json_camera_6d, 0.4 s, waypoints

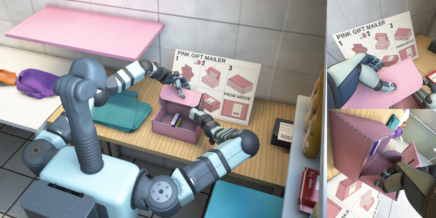R 166 9 1491, 36 -36 86, -93 -22 30, 0, tips 13 32 104, 18 42 105, 3 43 104, -10 43 102. L 101 -77 1494, 53 79 30, -38 54 -75, 56, tips 14 0 104, 18 -70 105, 4 -69 105, -10 -69 102. Base. Camera 1920, -3 -76 -65
{"right": {"position": [0.166, 0.009, 1.491], "rotation": [-0.087, 0.908, 0.411, -0.928, -0.223, 0.297], "gripper": 0.000, "thumb": [0.013, 0.032, 0.104], "index": [0.018, 0.042, 0.105], "middle": [0.003, 0.043, 0.104], "ring": [-0.010, 0.043, 0.102]}, "left": {"position": [0.101, -0.077, 1.494], "rotation": [0.758, -0.282, -0.588, -0.383, 0.537, -0.751], "gripper": 0.056, "thumb": [0.014, 0.000, 0.104], "index": [0.018, -0.070, 0.105], "middle": [0.004, -0.069, 0.105], "ring": [-0.010, -0.069, 0.102]}, "base": [0.000, 0.000, 0.000]}

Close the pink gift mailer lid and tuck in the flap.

{"right": {"position": [0.165, 0.016, 1.490], "rotation": [-0.092, 0.910, 0.404, -0.929, -0.225, 0.295], "gripper": 0.000, "thumb": [0.013, 0.031, 0.104], "index": [0.017, 0.042, 0.105], "middle": [0.003, 0.044, 0.104], "ring": [-0.010, 0.044, 0.102]}, "left": {"position": [0.100, -0.060, 1.496], "rotation": [0.804, -0.332, -0.493, -0.372, 0.367, -0.853], "gripper": 0.044, "thumb": [0.013, -0.012, 0.104], "index": [0.018, -0.065, 0.104], "middle": [0.004, -0.066, 0.104], "ring": [-0.010, -0.064, 0.102]}, "base": [0.000, 0.000, 0.000]}
